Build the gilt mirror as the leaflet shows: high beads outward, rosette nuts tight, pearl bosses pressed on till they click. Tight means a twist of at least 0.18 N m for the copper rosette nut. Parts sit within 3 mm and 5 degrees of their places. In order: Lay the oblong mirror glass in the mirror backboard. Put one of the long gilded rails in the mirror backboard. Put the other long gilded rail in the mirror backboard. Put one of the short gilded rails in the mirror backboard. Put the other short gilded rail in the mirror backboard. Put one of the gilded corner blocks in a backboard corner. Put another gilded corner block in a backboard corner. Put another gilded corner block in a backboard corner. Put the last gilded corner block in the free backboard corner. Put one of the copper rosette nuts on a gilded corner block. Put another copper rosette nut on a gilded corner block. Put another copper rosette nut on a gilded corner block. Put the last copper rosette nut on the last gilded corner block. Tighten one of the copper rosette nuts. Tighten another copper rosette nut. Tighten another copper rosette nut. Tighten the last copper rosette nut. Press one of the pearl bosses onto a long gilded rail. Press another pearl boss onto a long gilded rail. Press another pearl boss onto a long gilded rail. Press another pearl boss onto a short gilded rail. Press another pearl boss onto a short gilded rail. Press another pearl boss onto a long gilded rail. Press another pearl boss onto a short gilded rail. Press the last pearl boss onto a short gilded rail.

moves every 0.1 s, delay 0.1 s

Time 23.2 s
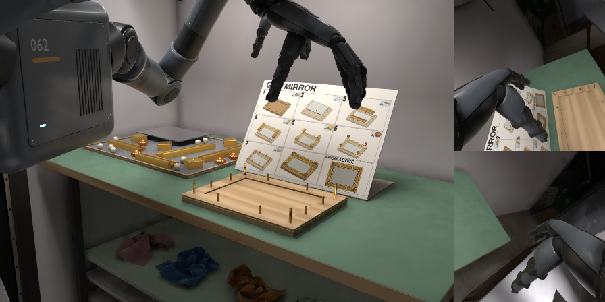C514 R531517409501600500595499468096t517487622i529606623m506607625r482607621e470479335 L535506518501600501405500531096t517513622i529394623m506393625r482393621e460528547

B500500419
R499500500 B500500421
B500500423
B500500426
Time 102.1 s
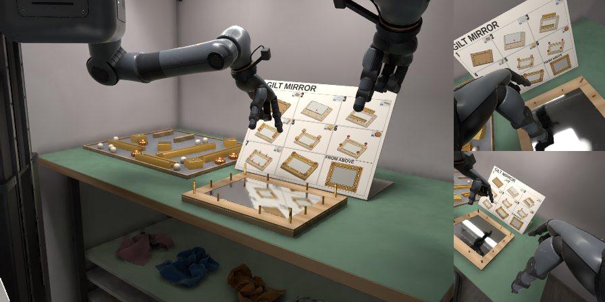C514 R564523444480597511549500587070t517487622i529605624m506543575r487540567e505469350 L526551529503596471437479425069t517513622i529398625m506457575r487460567e421515551

R509499449499490497500e486492485 L513482506505526499500e511480522
R507501448498490497500e486493486 L513482506505525499500e510481519
R505501448498489498500e487494488 L512482506504525498500
R503500448499489498500e489494490 L512481506504526498500
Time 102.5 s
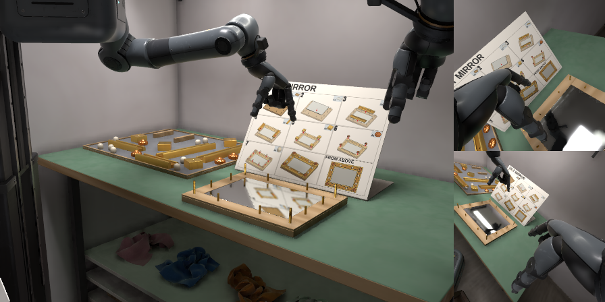C514 R567523421483598507534499594070t517487622i529605624m506543575r487540567e498465343 L531543532494598479412485454069t517513622i529398625m506457575r487460567e427507561

R501500448499490497500 L512481506504526497500
R501500448499490497500 L512481506504525497500
R499501447499489498500 L512480506504525497500
R497501447499489498500 L512479505503526496500
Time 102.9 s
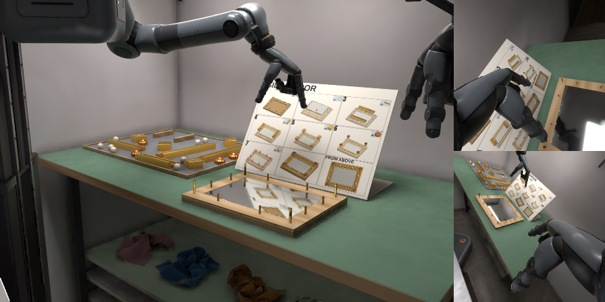C514 R568523397487599503519499598070t517487622i529605624m506543575r487540567e492463338 L536535535491599489401490491069t517513622i529398625m506457575r487460567e431499567

R496500448499490497500 L511479506503526495500
R494500448500490497500 L511479506503525495500
R492501449500489497500e492493495 L511478506502525495500
R491500449500489497500 L511479506502525495500
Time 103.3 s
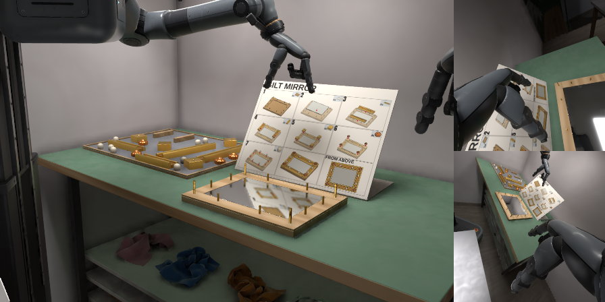C514 R565523374492600501503499600070t517487622i529605624m506543575r487540567e487461335 L542526537495600497405496529069t517513622i529398625m506457575r487460567e435491572

R489500449500489497500 L511480506502524496500
R488501449500489498500 L509483505501520496500
R486501450500490498500 L504491503500510498500
R486500455500491497500
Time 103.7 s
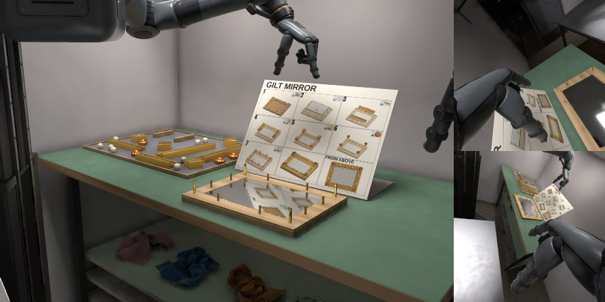C514 R561524351497600501486499599070t517487622i529605624m506543575r487540567e484459333 L546518540500600500419500558069t517513622i529398625m506457575r487460567e441486573

R488499465500492498500 L499499500500500500500
R491499477500494499500
R496500489
hold
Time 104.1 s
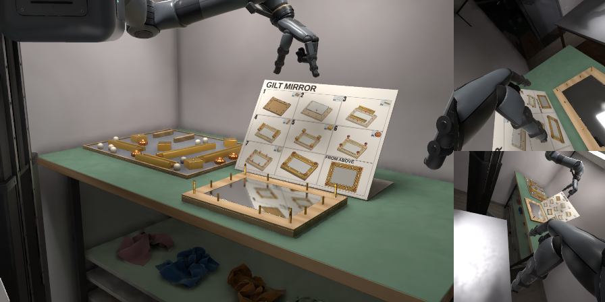C514 R556523337500600501475499597070t517487622i529605624m506543575r487540567e482458332 L546517540500600500419500559069t517513622i529398625m506457575r487460567e442486573

hold
hold
B498500500
L500500500 B488500500
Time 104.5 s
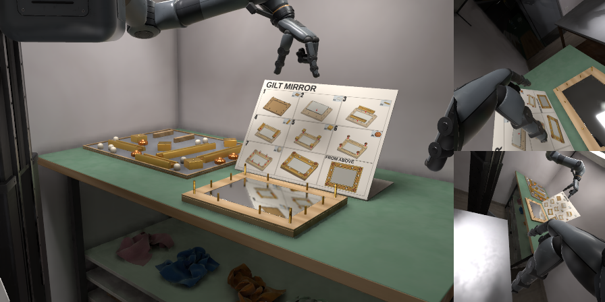C514 R556524337500600501475499597070t517487622i529605624m506543575r487540567e482458332 L546518540500600500419500558069t517513622i529398625m506457575r487460567e442486573

B473500500
B464500500
B465500500
B476500500
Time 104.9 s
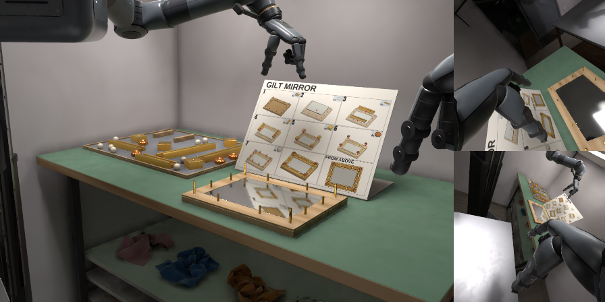C514 R544524336499600501475499597070t517487622i529605624m506543575r487540567e473458331 L535518538500600500419500558069t517513622i529398625m506457575r487460567e432486572

B491500503
B500500513
B501500528
R504501503 L503502502 B501500545
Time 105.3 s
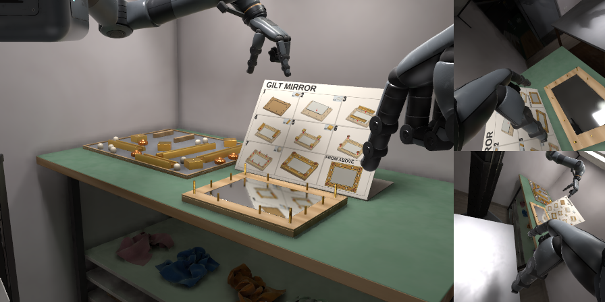C514 R543524338500600501473499596070t517487622i529605624m506543575r487540567e468458330 L528518540500600500417500557069t517513622i529398625m506457575r487460567e424486571

L493498502 B500500557
R494495502 B499500564
L496499502 B500500568
B500500568
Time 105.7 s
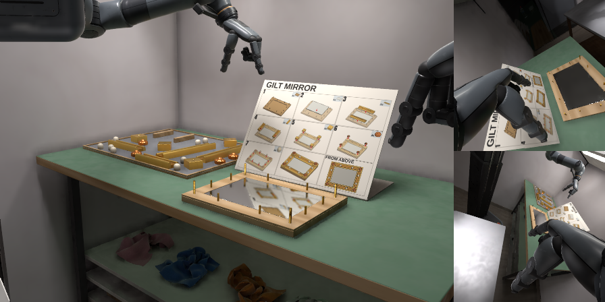C514 R559523364500600501457499590070t517487622i529605624m506543575r487540567e486459342 L508517561500600500409500541069t517513622i529398625m506457575r487460567e404486572

B500500563
B500500554
B500500542
L498498498 B500500527
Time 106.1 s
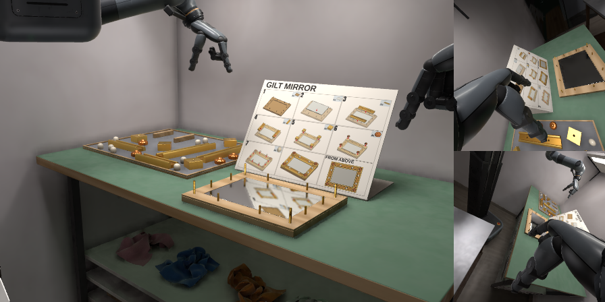C514 R573524394499600501441499581070t517487622i529605624m506543575r487540567e505459360 L487518578500600500403500524069t517513622i529398625m506457575r487460567e379486570

R499500498 L500499498 B500500511
R501501497 L503500498
R502502497500500500500
hold
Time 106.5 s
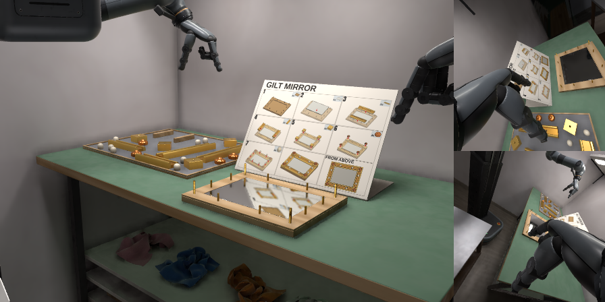C514 R574524399499600500438499579070t517487622i529605624m506543575r487540567e509459365 L482518580500600500402500520069t517513622i529398625m506457575r487460567e373486568

hold
R498498501
hold
hold
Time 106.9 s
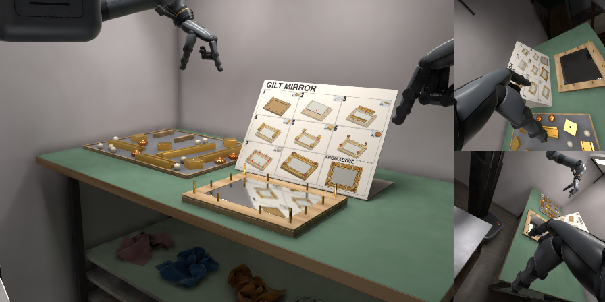C514 R574523399500600500438499579070t517487622i529605624m506543575r487540567e509458364 L482518580500600500402500521069t517513622i529398625m506457575r487460567e374486568

hold
hold
hold
R499502501 L499503500
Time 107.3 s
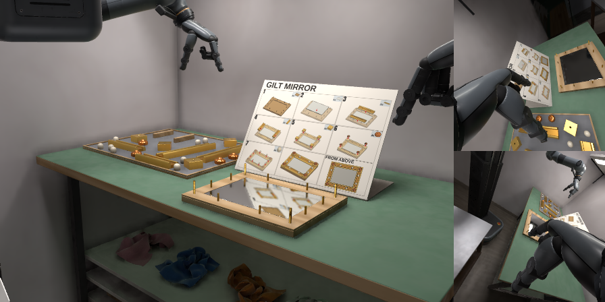C514 R574524399499600500438499579070t517487622i529605624m506543575r487540567e509458364 L483518580500600500402500521069t517513622i529398625m506457575r487460567e374486568

R499507500e500508500 L499508500e500508500
R500514500e500515500 L500513500e500515500
R501519500e500519500 L501518500e500519500
R501523500e500521501 L501522500e500520500
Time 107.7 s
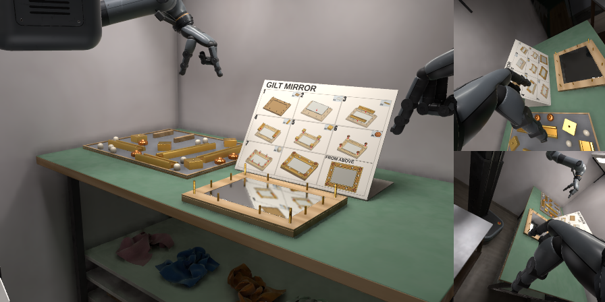C514 R574528399499600500438499579070t517487622i529605624m506543575r487540567e509462364 L482522580500600500402500520069t517513622i529398625m506457575r487460567e373489568

R500526500e500523501 L500526500e500522499
R500521500e500520500 L500521500e500520500
R499519500e500519500 L500520500e500520500
R499519500e500520500 L500520500e500520500
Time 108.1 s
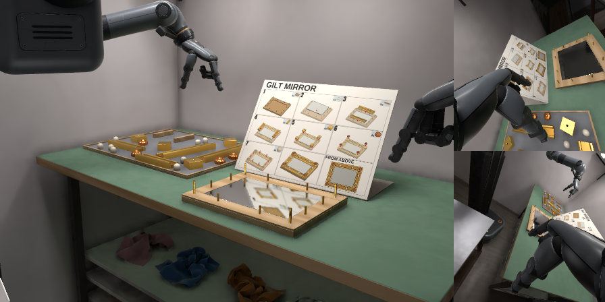C514 R574538399499600500438499579070t517487622i529605624m506543575r487540567e509471365 L483532580500600500402500520069t517513622i529398625m506457575r487460567e373498568

R500519500e500520500 L499519500e500520500
R500519500e500520500 L500519500e500520500
R500520500e500520500 L500521500e500520500
R500519500e500520500 L500519500e500520500
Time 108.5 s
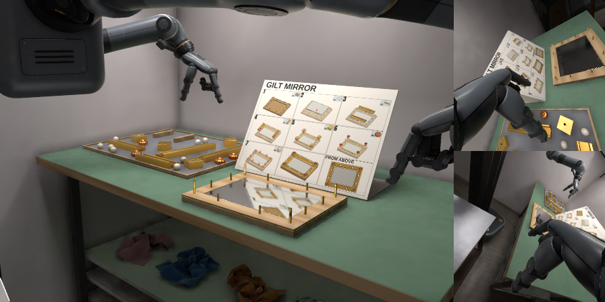C514 R574547399499600500438499579070t517487622i529605624m506543575r487540567e509480365 L483542580500600500402500520069t517513622i529398625m506457575r487460567e373508568

R500519500e500520500 L500519500e500520500
R500520500e500519500 L500519500e500520500
R500521500e500520500 L500520500e500520500
R500519500e500520500 L500519500e500519500
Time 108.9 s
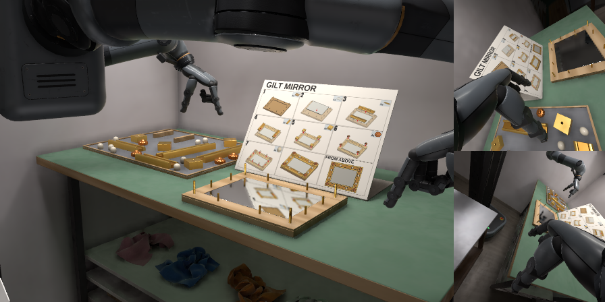C514 R574556399499600500438499579070t517487622i529605624m506543575r487540567e509489365 L483550580500600500402500520069t517513622i529398625m506457575r487460567e374516568

R500518500e500519500 L500519500e500519500
R500518500e500518500 L500519500e500519500
R500519500e500519500 L499519500e500519500
R500517500e499518499 L499516500e500518501
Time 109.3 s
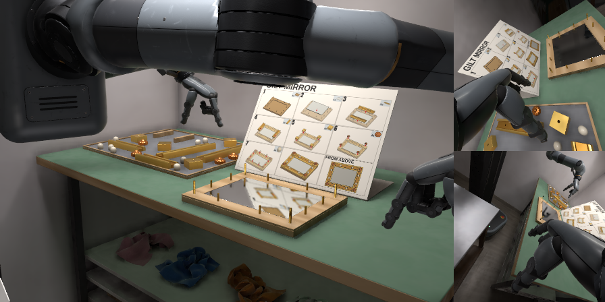C514 R574565399499600500438499579070t517487622i529605624m506543575r487540567e509498365 L483559580500600500402500520069t517513622i529398625m506457575r487460567e374525568

R499512500e499516499 L500512500e500516501
R500505500 L500506500e501509501
hold
hold
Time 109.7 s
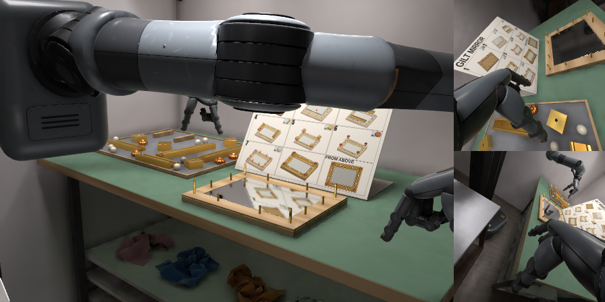C514 R574569399500600500438499579070t517487622i529605624m506543575r487540567e509504364 L483563580500600500402500520069t517513622i529398625m506457575r487460567e374532568

R499501500
hold
hold
hold
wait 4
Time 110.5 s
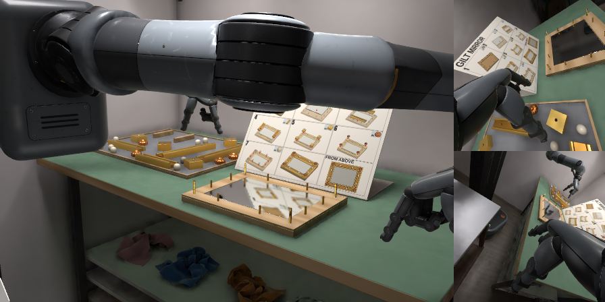C514 R574569399499600500438499579070t517487622i529605624m506543575r487540567e509504364 L482563580500600500402500520069t517513622i529398625m506457575r487460567e373531568

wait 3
L500500502i500499500
L497500511503503499500t500494502i500505500
L494500523506507498500t500489502i499510500
L490501536508511496500t500489501i499512498
L487501545509514495500t500489499i499511493
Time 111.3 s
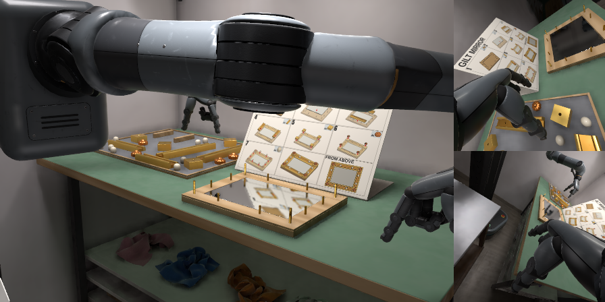C514 R574569399499600500438499579070t517487622i529605624m506543575r487540567e509504364 L481563586502600504403500526061t517507624i528404625m506457575r487460567e373531569

L484502549510514494500t500490494i499511489
L483504549510514493500t500488487i500504493
L481511546510514493500t500496493i500503493
L482519543509513493500t500497493
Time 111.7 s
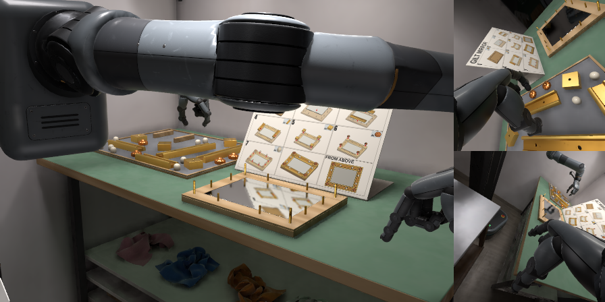C514 R574569399499600500438499579070t517487622i529605624m506543575r487540567e509504364 L475564607513598517411504546038t517491618i527418615m506457575r487460567e373530569

L485531534507510494500t500499500i500502499r500500499
L490540523505507496500t500494499i500505499m500500498r500500498
L494538512t500499498i500501500m500499500r500499500
L498528503501501500500t500500497i500499499r500500501
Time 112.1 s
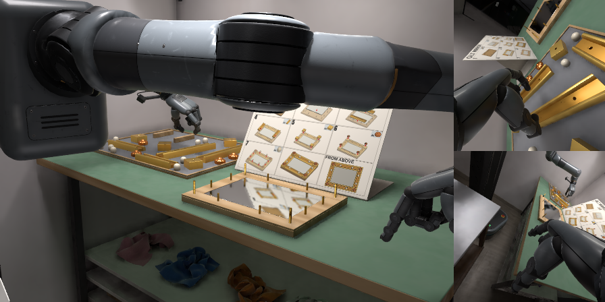C514 R574569399500600500438499579070t517487622i529605624m506543575r487540567e509504364 L469577623525594524420506560032t517488613i527421612m506457575r487460566e376535567

L499514500m500500501r500500501
L500504499501500500500i500499500
hold
hold
